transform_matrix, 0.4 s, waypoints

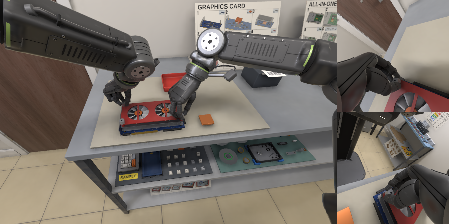R 439 -98 64, 0 1 -100, -51 86 0, 7, tips 14 30 104, 20 48 105, 6 50 105, -8 35 47, -18 35 43. L 516 82 66, 0 0 -100, -59 -81 0, 7, tips 13 -30 104, 20 -49 105, 4 -50 105, -9 -36 47, -18 -35 43. Base. Camera 135 -13 385, 70 -10 -71, -14 -99 0
right matrix: -0.858 -0.514 0.000 0.439 -0.514 0.858 0.006 -0.098 -0.003 0.005 -1.000 0.064; gripper: 0.007; thumb: 0.014 0.030 0.104; index: 0.020 0.048 0.105; middle: 0.006 0.050 0.105; ring: -0.008 0.035 0.047; little: -0.018 0.035 0.043
left matrix: 0.807 -0.590 -0.002 0.516 -0.590 -0.807 -0.003 0.082 0.000 0.003 -1.000 0.066; gripper: 0.007; thumb: 0.013 -0.030 0.104; index: 0.020 -0.049 0.105; middle: 0.004 -0.050 0.105; ring: -0.009 -0.036 0.047; little: -0.018 -0.035 0.043
base: 0.000 0.000 0.000

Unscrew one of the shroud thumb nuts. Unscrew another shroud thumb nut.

right matrix: -0.848 -0.530 -0.004 0.438 -0.530 0.848 0.004 -0.097 0.001 0.006 -1.000 0.065; gripper: 0.009; thumb: 0.014 0.028 0.104; index: 0.020 0.050 0.105; middle: 0.005 0.052 0.105; ring: -0.008 0.036 0.046
left matrix: 0.817 -0.577 -0.004 0.516 -0.577 -0.817 -0.001 0.083 -0.003 0.003 -1.000 0.066; gripper: 0.009; thumb: 0.013 -0.028 0.104; index: 0.021 -0.051 0.105; middle: 0.004 -0.051 0.105
base: 0.000 0.000 0.001
